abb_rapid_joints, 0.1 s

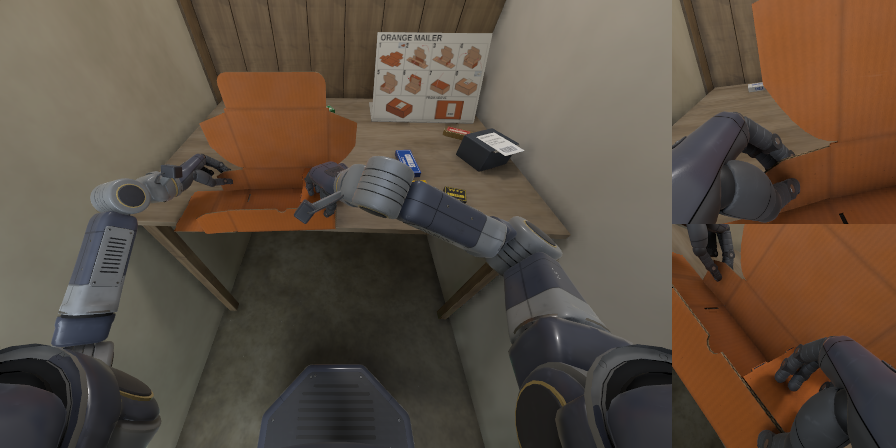R joints 21 71 -67 112 36 -81 48, 483 36 82, 27 15 -95, 82 47 31, 49, tips 16 15 125, 24 79 125, 5 78 124, -10 40 64, -21 40 58. L joints 67 51 -57 91 70 -51 14, 603 300 49, 40 -53 -75, -91 -16 -38, 0, tips 17 -42 123, 25 -55 125, 7 -52 124, -10 -43 56, -22 -42 51. Torso joints 367. Base. Head 0 50. Camera 109 1 444, 64 0 -77, 0 -100 0
T_ROB_R: MoveAbsJ [21.0,71.3,-67.5,112.5,36.4,-81.4,47.6], vmax, fine, tool0;
T_ROB_R: g_MoveTo 48.6;
T_ROB_R: Set_thumb [15.6,15.0,124.6];
T_ROB_R: Set_index [24.0,78.7,125.2];
T_ROB_R: Set_middle [5.2,78.4,123.5];
T_ROB_R: Set_ring [-9.7,40.3,64.2];
T_ROB_R: Set_little [-21.3,39.6,58.1];
T_ROB_L: MoveAbsJ [67.4,51.4,-57.5,91.2,69.7,-50.7,13.9], vmax, fine, tool0;
T_ROB_L: g_MoveTo 0.0;
T_ROB_L: Set_thumb [16.8,-41.7,123.2];
T_ROB_L: Set_index [25.2,-55.2,125.5];
T_ROB_L: Set_middle [6.9,-51.9,124.4];
T_ROB_L: Set_ring [-10.0,-43.1,55.5];
T_ROB_L: Set_little [-21.9,-41.7,50.6];
Set_torso [366.6];
Set_base [0.0,0.0,0.0];
Set_head [0.1,49.8];

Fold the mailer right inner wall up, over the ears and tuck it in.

T_ROB_R: MoveAbsJ [20.9,70.9,-67.8,111.9,37.1,-81.2,47.3], vmax, fine, tool0;
T_ROB_R: g_MoveTo 47.9;
T_ROB_R: Set_thumb [14.8,16.0,124.5];
T_ROB_R: Set_index [24.0,78.7,125.3];
T_ROB_R: Set_middle [6.5,78.2,124.8];
T_ROB_R: Set_ring [-9.7,40.3,64.8];
T_ROB_R: Set_little [-21.0,39.6,58.1];
T_ROB_L: MoveAbsJ [67.4,51.3,-57.5,91.4,69.8,-50.6,13.9], vmax, fine, tool0;
T_ROB_L: Set_thumb [13.3,-66.2,110.7];
T_ROB_L: Set_index [20.9,-42.1,119.4];
T_ROB_L: Set_middle [5.2,-40.7,117.5];
T_ROB_L: Set_ring [-10.1,-43.4,55.4];
T_ROB_L: Set_little [-21.3,-41.3,50.7];
